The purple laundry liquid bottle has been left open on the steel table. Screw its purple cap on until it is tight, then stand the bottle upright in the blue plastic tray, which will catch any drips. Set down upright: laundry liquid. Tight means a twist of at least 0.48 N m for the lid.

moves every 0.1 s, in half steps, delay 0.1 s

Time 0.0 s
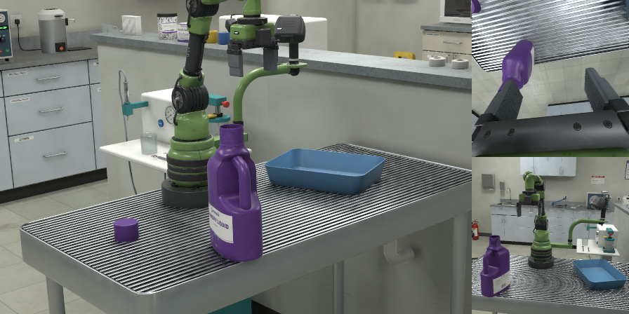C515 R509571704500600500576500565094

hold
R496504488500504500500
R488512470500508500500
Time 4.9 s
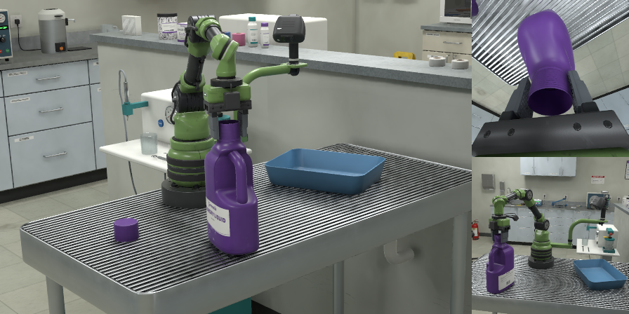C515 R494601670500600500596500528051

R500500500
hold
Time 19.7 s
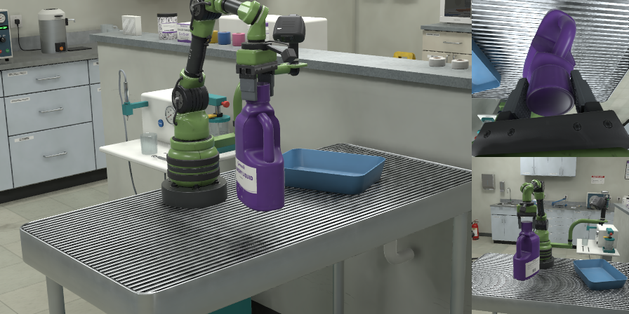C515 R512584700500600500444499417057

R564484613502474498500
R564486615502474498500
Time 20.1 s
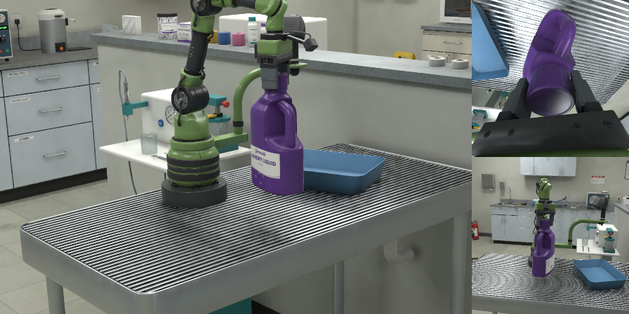C515 R525581723500600499459499409057

R564490613502476500500
R564492613502474498500
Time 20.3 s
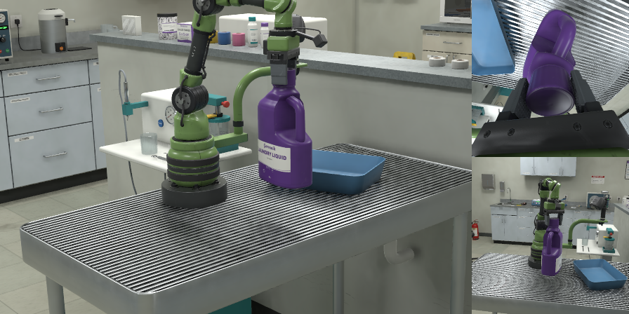C515 R529581730499600499464499407057

R564492613502474498500
R566494615502474498500
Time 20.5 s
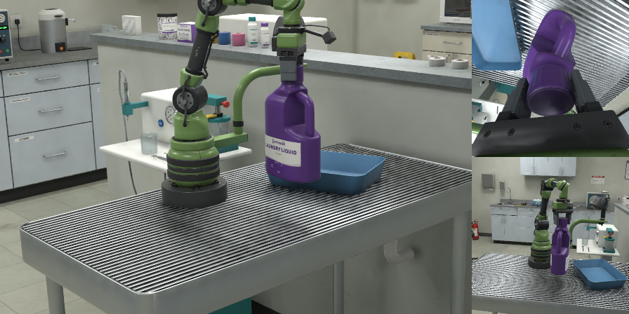C515 R536580742499600499473499404057

R566494615502476500500
R566496615502476500500
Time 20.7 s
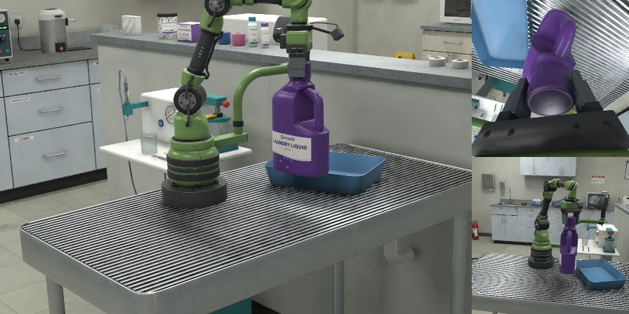C515 R542580752500600499481499402057

R564498615502476500500
R564502613502476498500
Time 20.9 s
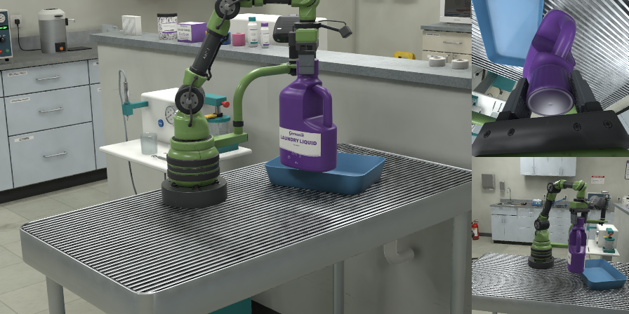C515 R548580762499600499488499401057

R558504603502478498500
R551506589502482498500
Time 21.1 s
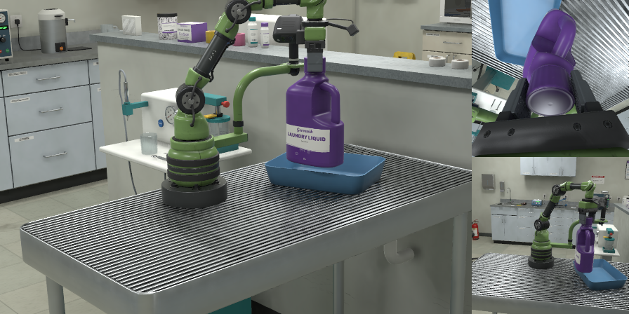C515 R553580772499600499496499400057

R539506569500486500500
R529506552500490500500
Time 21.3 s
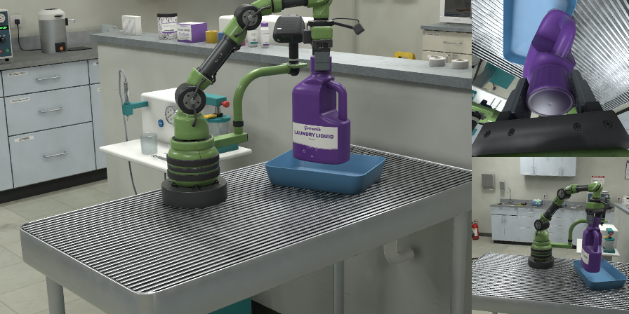C515 R556581778499600500500500400057

R516504532
R508502514502496498500
